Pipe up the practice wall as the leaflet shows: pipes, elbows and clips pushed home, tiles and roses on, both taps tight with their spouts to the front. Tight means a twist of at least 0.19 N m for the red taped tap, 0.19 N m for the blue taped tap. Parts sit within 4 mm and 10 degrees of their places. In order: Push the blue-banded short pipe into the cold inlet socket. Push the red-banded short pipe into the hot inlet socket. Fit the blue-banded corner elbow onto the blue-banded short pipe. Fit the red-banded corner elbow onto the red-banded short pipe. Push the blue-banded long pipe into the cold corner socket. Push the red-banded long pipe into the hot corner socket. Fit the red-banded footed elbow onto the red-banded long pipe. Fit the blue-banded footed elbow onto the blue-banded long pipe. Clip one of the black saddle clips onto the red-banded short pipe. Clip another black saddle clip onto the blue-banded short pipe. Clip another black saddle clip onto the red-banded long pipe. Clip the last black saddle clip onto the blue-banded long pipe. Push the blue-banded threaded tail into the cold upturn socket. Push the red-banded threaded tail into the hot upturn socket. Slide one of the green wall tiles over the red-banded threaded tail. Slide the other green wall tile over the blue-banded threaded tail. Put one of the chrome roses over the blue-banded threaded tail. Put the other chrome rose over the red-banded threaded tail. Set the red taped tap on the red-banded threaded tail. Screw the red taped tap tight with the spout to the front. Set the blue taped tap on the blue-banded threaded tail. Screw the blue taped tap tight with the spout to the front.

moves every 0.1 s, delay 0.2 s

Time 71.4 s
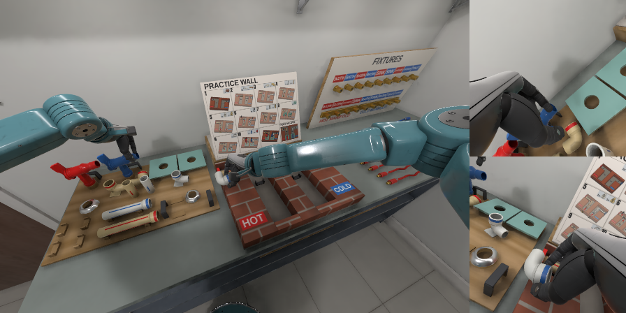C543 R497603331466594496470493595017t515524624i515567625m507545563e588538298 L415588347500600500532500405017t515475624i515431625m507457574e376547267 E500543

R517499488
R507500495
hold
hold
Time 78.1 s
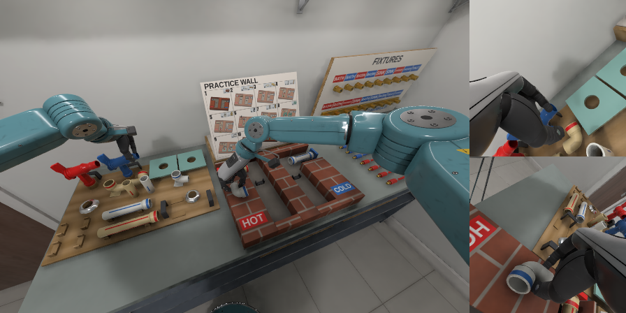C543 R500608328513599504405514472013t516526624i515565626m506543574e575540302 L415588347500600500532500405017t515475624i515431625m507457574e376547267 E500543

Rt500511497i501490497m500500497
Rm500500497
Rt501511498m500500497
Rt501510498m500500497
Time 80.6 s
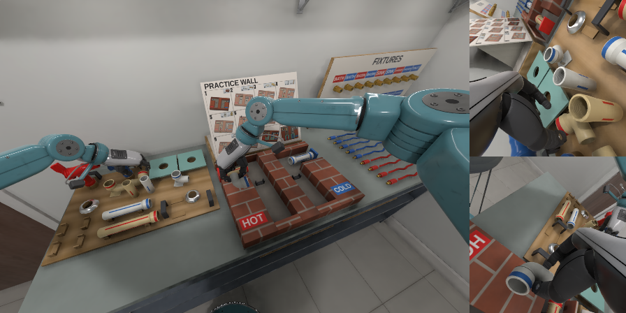C543 R500596328513599504405514472012t515527624i515563625m507545563e576533302 L410609347483594531410498457027t515482624i515424625m507457574e372551259 E500543

L497522508498509501500
L497519506
L497513502i500499500
hold
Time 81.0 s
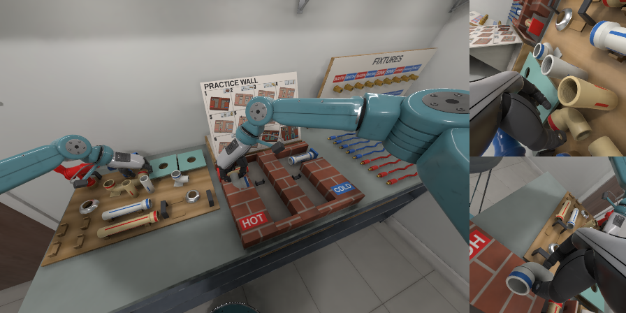C543 R500596328513599504405514472012t515527624i515563625m507545563e576533301 L409616350486594530406496468026t515482624i515425625m507457574e374554263 E500543

hold
Lt500497500i499501500
Lt500495500i500503500
Lt500495500i500504500
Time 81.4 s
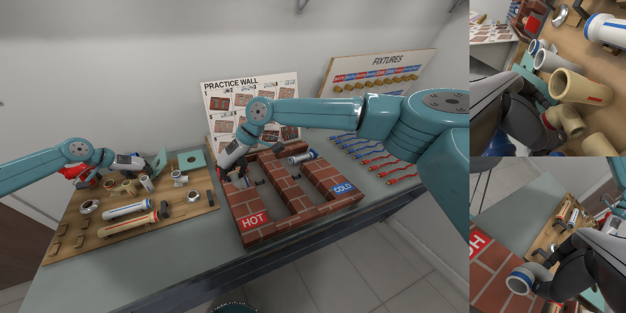C543 R500596328513599504405514472012t515527624i515563625m507545563e576533302 L409618350485594530406496468026t515482624i515426625m507457574e375555263 E500543

Lt500496500i500503500
Lt500496500i500503501
Lt500501500i500498501
Rt502511497i501491498 Lt500497499i500502499
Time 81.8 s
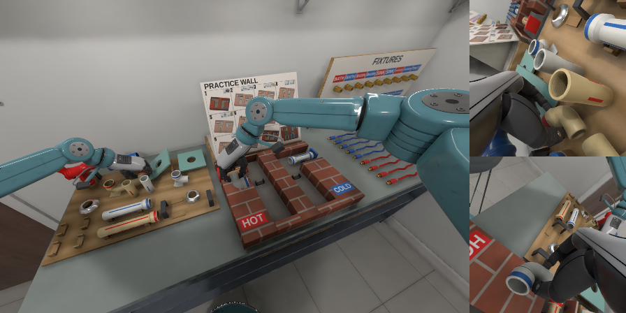C543 R500596328513599504405514472012t515527624i515563625m507545563e576533302 L409618350485594530406496467019t515477624i515431625m507457574e375555263 E500543

L500501501t501492498i501505498m500500497
Lt501489498i501508498
Lm500500497
Li501508499m500500497
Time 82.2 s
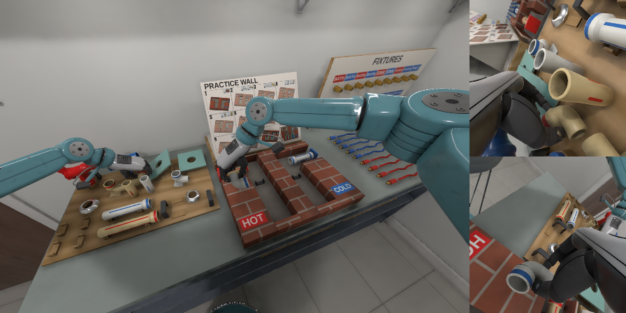C543 R500596328513599504405514472011t516528624i515564626m507545563e576533302 L409618350485594530406496467017t515476624i515432624m507457572e375555264 E500543

Lt501492499i501507499m500500497
Rt500509498i502489497 Lt501491498i501508498m500500497
L500499499m500500497
L500491496m500500497
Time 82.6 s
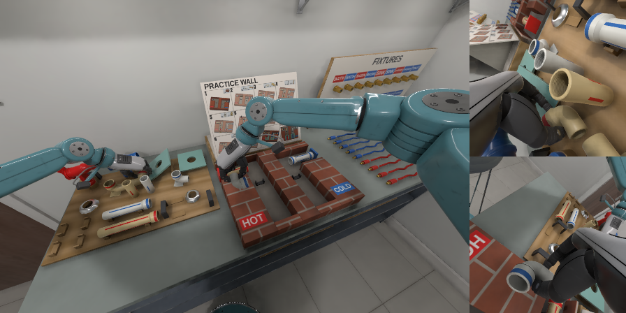C543 R500596328513599504405514472011t516528624i515564626m507545563e576533302 L409618350485594530406496467017t515476624i516432625m507457569e375555264 E500543

L500480493t500494499i500504500m500500497
L500467493t500497500i500502500m500499498
L500457495m500499500
L501451497500500500500
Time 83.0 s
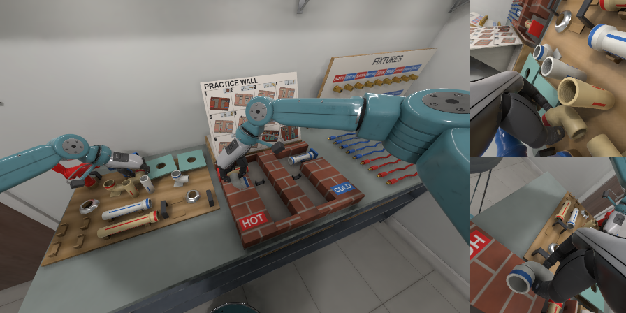C543 R500596328513599504405514472011t516528624i515564626m507545563e576533301 L409613348485594530406495467017t515476624i515431625m507456565e374554262 E500543

L500451497t500495499i501505499m500500502
L501464491500502500500t500494499
L503479481500504500500
L505495467500507500500t500495499
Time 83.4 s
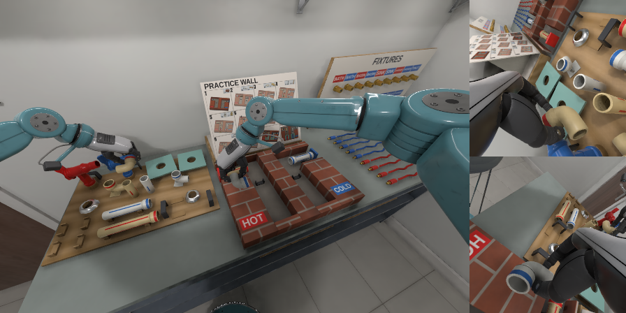C543 R500596328513599504405514472011t516528624i515564626m507545563e576533301 L409593346485594531405496468018t515476624i515432625m507456566e372548259 E500543

L506507455499510500500
L507513447499512500500
R500500500500500499500 L508514443500513500500t500493499i500507499
L509515441499513499500i501508499m500500499
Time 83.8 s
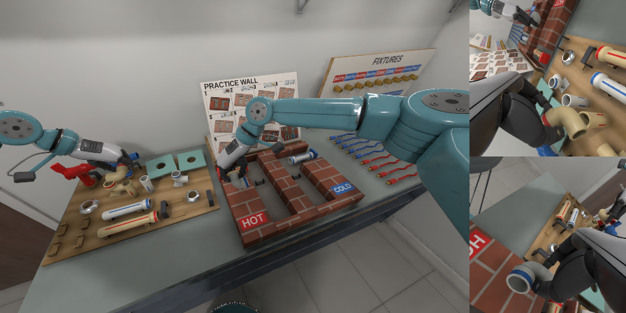C543 R500596328513599504405514472011t516528624i515564626m507545563e576533302 L411592331488594532402495479017t515476624i515432625m507456566e368545250 E500543

L509515440499513499500t501491498i501509498m500500498
L509515441499513500500t501490498m500500497e498486459
L509515441499513500500t501489497i501510497m500499498e501487460
L509514443499513499500t501489498e503487460
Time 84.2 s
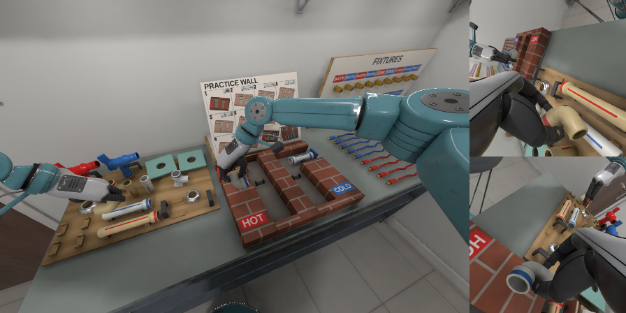C543 R500596328514599504405515472011t516528624i515564626m507545563e576533302 L415598306494594534400495497017t515476624i515432625m507456565e365539231 E500543

L508515446499512499500
L506521458499509500500m500500499
L504526473499506500500
L502528486499504500500t500491498i501509498
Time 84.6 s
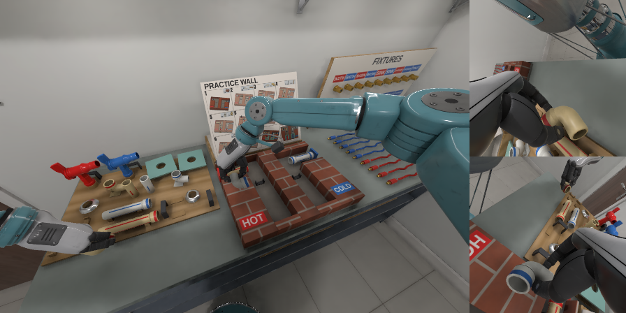C543 R500596328514599504405515472011t516528624i515564626m507545563e576533302 L419604283501594534401495515017t515475624i515432625m507455563e366533215 E500543

L500526495t501490498
L500516499i502510498
L500506500
Lt500491498i501509498
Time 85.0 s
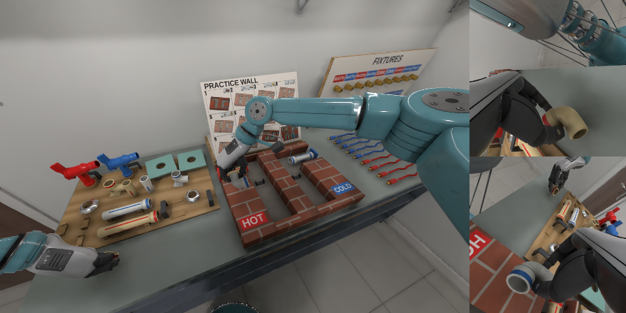C543 R500596328514599504405515472011t516528624i515564626m507545563e576533301 L420615277502594533402495519017t515475625i515432625m507455563e366533214 E500543

Lt500495499i501505499
Lt500496499m500500502
Lm500501503
L500501501t501491498i501508498
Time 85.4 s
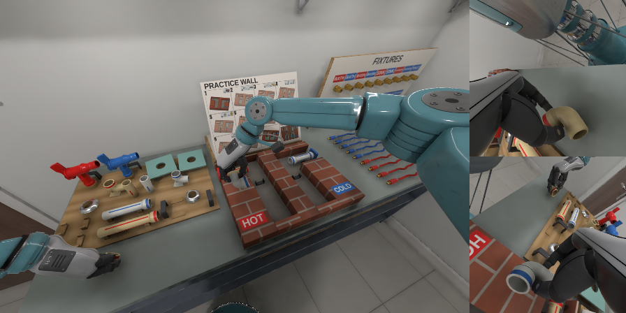C543 R500596328514599504405515472011t516528624i515564626m507545563e576533302 L420615277502594533402495519017t515476625i515432625m507455563e366533215 E500543

L500505501t501485497i501513497
L500508501501500499500t501484496i501515496m500500499
L500509501i502515496m500499498
L500507500t500492498i501508498m500500499
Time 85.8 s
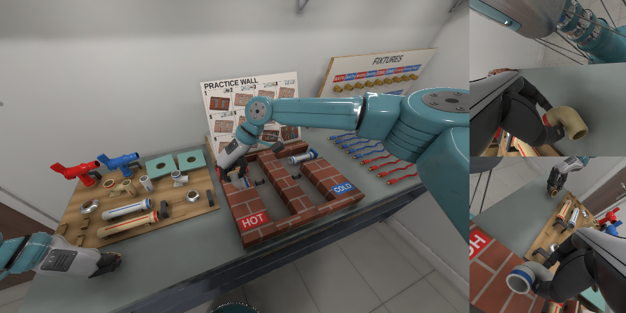C543 R500596328514599504405515472011t516528624i515564626m507545563e576533302 L420617278502594533402495519016t515475624i515432625m507456565e366534216 E500543

Lt500501500i501500500m500500501
Lt500501500i500499500
Lt500502500i500498500
Lt500502500i500498500
